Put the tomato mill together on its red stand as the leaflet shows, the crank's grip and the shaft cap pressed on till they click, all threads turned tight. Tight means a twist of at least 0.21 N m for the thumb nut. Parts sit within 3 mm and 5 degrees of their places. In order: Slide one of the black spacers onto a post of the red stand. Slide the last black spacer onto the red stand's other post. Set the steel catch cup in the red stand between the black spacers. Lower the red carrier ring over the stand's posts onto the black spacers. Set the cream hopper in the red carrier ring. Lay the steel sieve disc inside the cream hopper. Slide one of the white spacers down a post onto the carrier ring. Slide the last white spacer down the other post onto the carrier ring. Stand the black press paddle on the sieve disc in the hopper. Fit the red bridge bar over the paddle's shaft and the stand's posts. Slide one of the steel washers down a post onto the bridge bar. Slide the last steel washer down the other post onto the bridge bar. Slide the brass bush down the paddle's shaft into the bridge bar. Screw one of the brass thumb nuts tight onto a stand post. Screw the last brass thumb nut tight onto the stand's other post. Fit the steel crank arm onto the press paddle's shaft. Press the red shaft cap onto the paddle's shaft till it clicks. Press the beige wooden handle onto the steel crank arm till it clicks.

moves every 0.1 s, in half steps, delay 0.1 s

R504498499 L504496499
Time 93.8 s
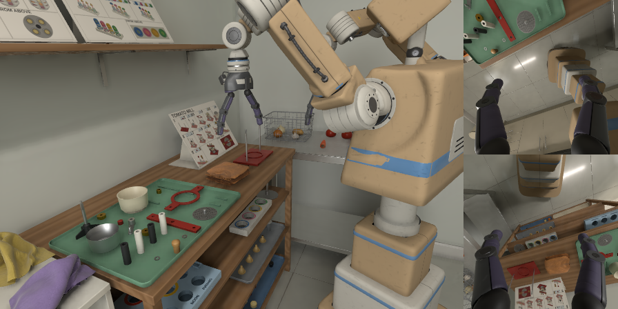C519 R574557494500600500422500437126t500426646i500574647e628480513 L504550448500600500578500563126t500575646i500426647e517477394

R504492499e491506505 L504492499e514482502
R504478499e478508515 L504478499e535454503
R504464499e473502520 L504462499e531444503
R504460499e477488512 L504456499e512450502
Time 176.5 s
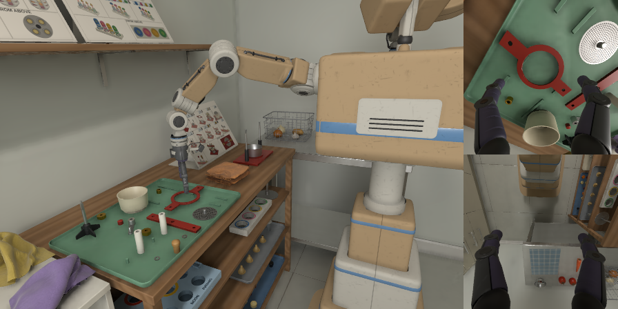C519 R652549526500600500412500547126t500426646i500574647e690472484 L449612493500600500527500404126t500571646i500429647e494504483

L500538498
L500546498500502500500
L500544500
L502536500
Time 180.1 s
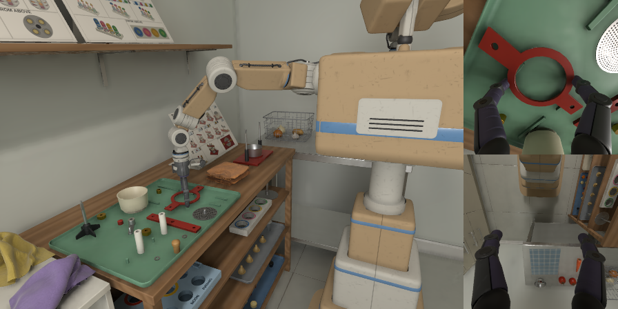C519 R652549526500600500412500547126t500426646i500574647e690472484 L449627493500600500526500403102t500560647i500441647e492516484

L502474500
L503458508
L505444519
L510434537
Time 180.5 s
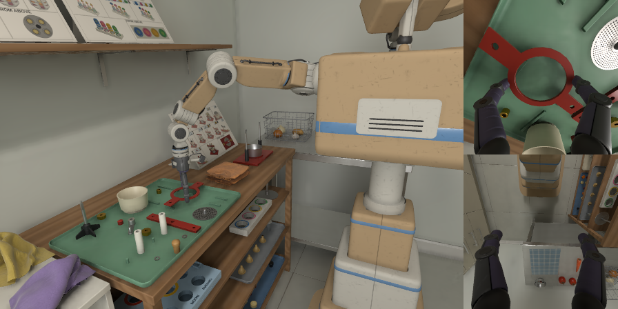C519 R652549526500600500412500547126t500426646i500574647e690472484 L450621494500600500526500403102t500560647i500441647e492512484

L517430556
L521430572
L527428583
L529434587500498498500
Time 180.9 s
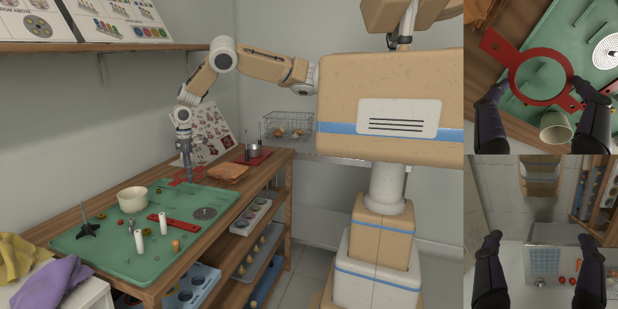C519 R652549526500600500412500547126t500426646i500574647e690472484 L453607507499600500526500403103t500560647i500441647e494501488

L534438592
L536444592
L541446595
L543452593
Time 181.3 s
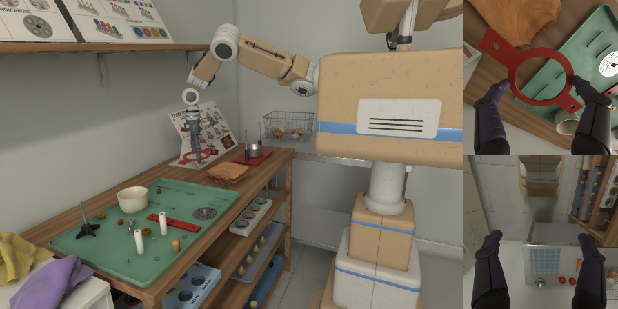C519 R652549526500600500412500547126t500426646i500574647e690472484 L460595526500600499527499404102t500560647i500441647e497492495

L547454594502498500500e510482553
L549458594e510486555
L553460595e509492557
L555466593e509498559
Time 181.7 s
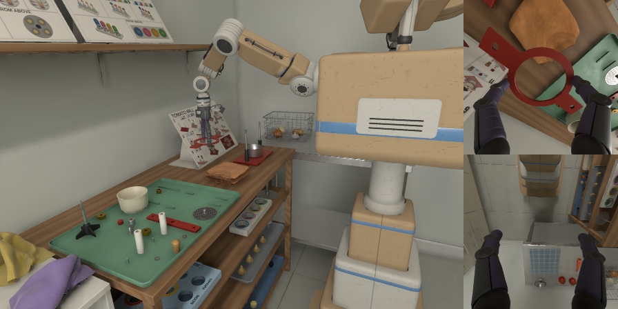C519 R652549526500600500412500547126t500426646i500574647e690472484 L470586547500600499528499404102t500560647i500441647e500488505

L554470591
L559472592502498500500
L563474594
L565478591
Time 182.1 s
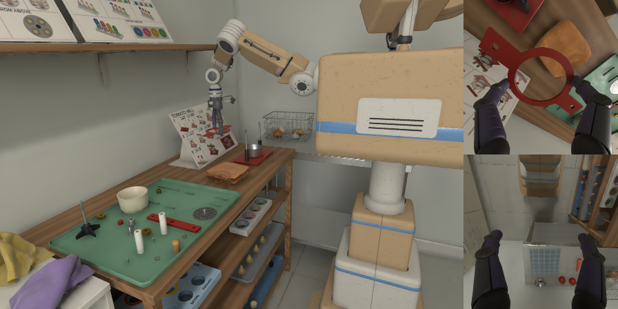C519 R652549526500600500412500547126t500426646i500574647e690471484 L482581567500600499529499404102t500560647i500441647e502487517

L566482587
L570484588
L574488586502498498500
L575496582e552506577
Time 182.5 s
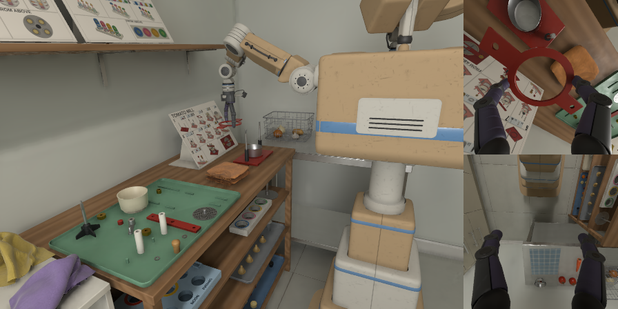C519 R652549526500600500412500547126t500426646i500574647e690471484 L496578586500600499529499404102t500560647i500441647e508489533

L575500578
L571502570
L564506559
L551510543
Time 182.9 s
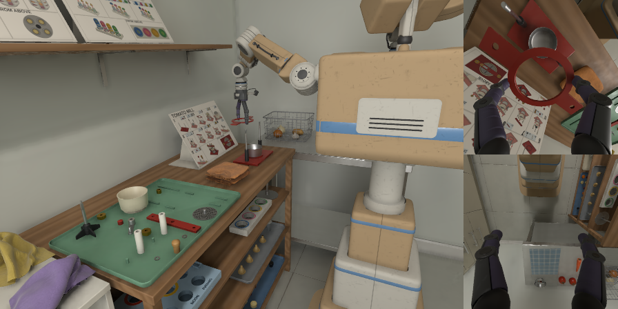C519 R652549526500600500412500547126t500426646i500574647e690471484 L511579602500600498530498405102t500560647i500441647e519490547

L539510528
L523506517
L511502506
hold
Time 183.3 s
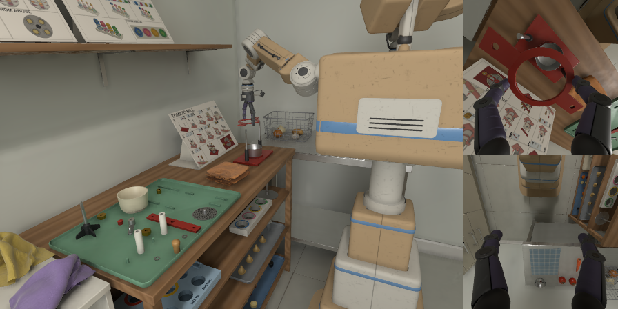C519 R652549526500600500412500547126t500426646i500574647e690471484 L518582608500600499530499405102t500560647i500441647e525493554

hold
hold
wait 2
L501494494
hold
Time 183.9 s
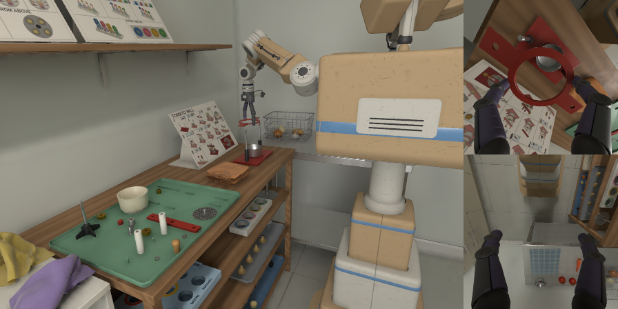C519 R652549526500600500412500547126t500426646i500574647e690471484 L518583609501600500530499404102t500560647i500441647e525493554

hold
hold
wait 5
L501494494
L503494491
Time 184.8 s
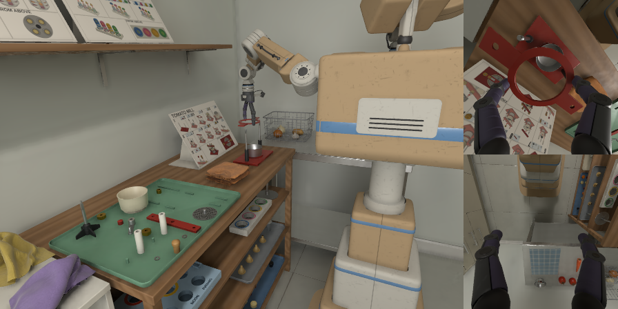C519 R652549526500600500412500547126t500426646i500574647e690471484 L518582608501600500529500404102t500560647i500441647e525493554

L504496489
L504496487
L504494485
L504494485
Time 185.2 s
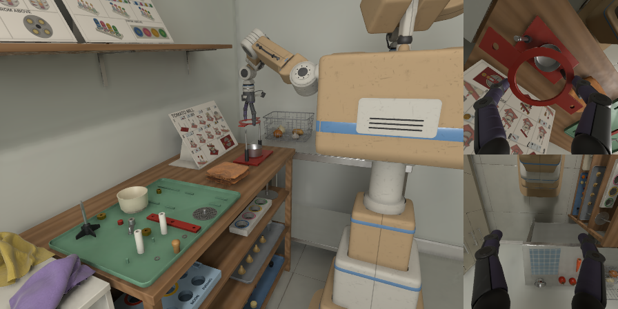C519 R652549526500600500412500547126t500426646i500574647e690471484 L519582607501600500529500404102t500560647i500441647e524493553

L504496487
L504496489
hold
hold
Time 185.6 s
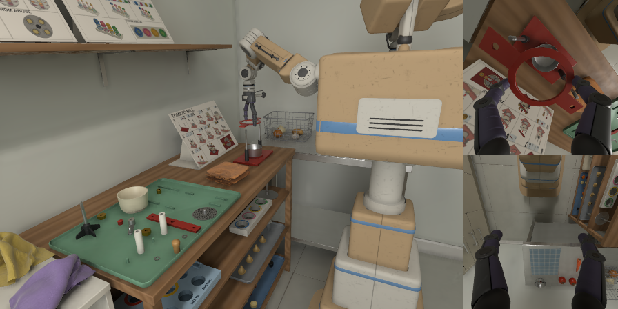C519 R652549526500600500412500547126t500426646i500574647e690471484 L519583605501600500530500404102t500560647i500441647e523492551

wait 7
L505496491
L508496489
L512498484500502502500
L511500482
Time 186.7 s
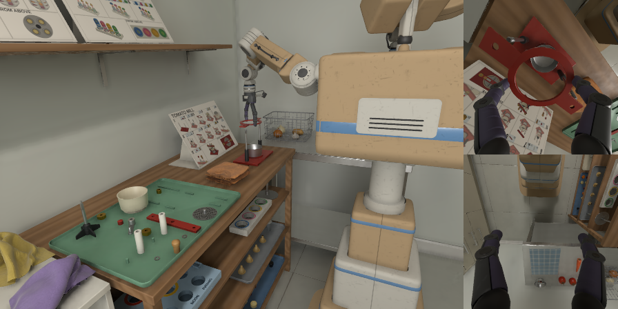C519 R652549526500600500412500547126t500426646i500574647e690471484 L520583604501600500530500404102t500560647i500441647e522492550

L513502482
L508508487
L505514491
L501514496
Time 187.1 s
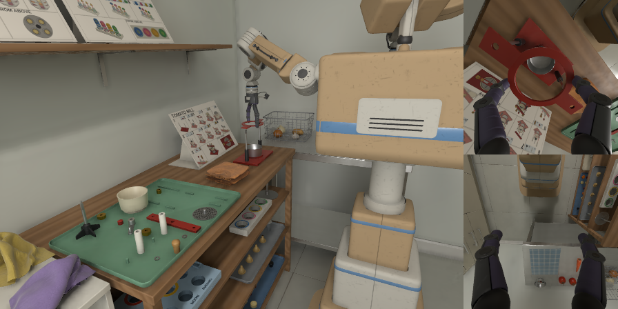C519 R652549526500600500412500547126t500426646i500574647e690471484 L522584602500600500529500404102t500560647i500441647e520492549

L501510496
L501506496
L501502496
L501500496502500500500
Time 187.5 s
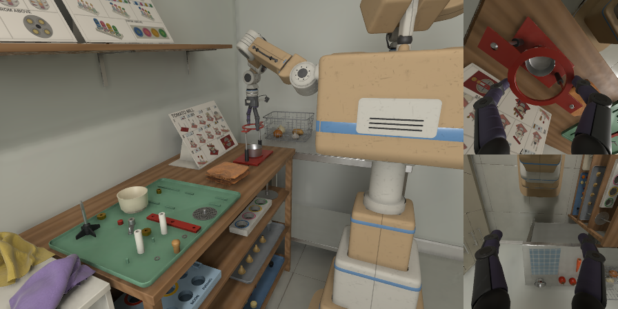C519 R652549526500600500412500547126t500426646i500574647e690471484 L522588602500600500529500404102t500560647i500441647e520494550

hold
hold
hold
L501510496
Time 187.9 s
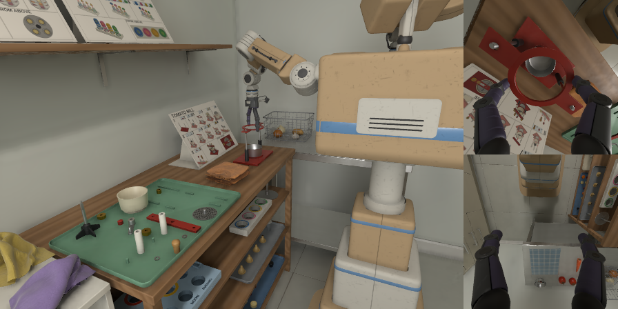C519 R652549526500600500412500547126t500426646i500574647e690471484 L522589602500600500529500404102t500560647i500441647e519494550

L499528496
L499544496
L500556498
L500558498
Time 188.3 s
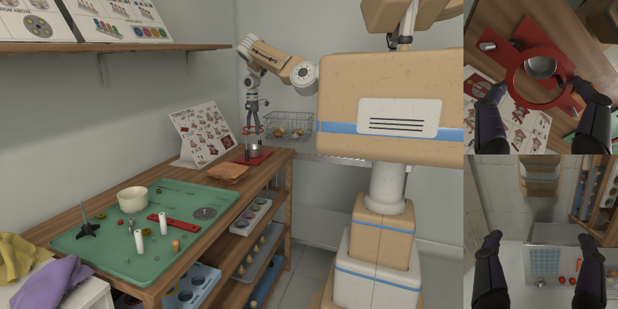C519 R652549526500600500412500547126t500426646i500574647e690471484 L522594602500600500529500404100t500560646i500443647e519497551

L501554496
L501546494
L501532496
L501522496
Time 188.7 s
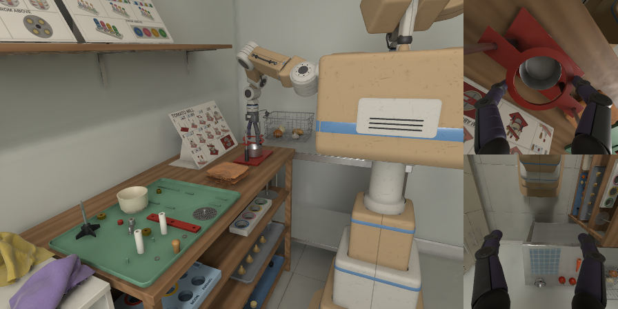C519 R652549526500600500412500547126t500426646i500574647e690471484 L522607602500600500529500404100t500560646i500444647e519504554

L499514496
L499506496
hold
hold
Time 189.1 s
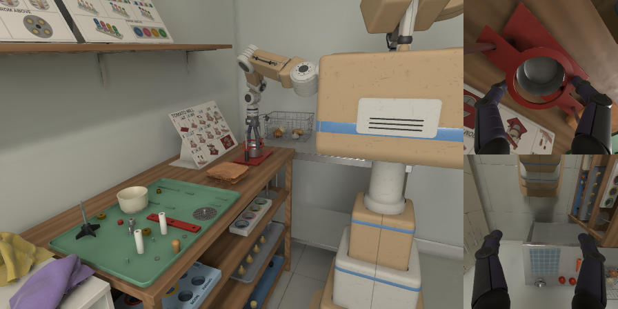C519 R652549526500600500412500547126t500426646i500574647e690471484 L522611602500600500529500404100t500560646i500444647e519507556

hold
Lt500493501i500510501
Lt500501500i500500501
L501496496t500502500i500498500
Lt500504500i500496500
Lt500507500i500491500
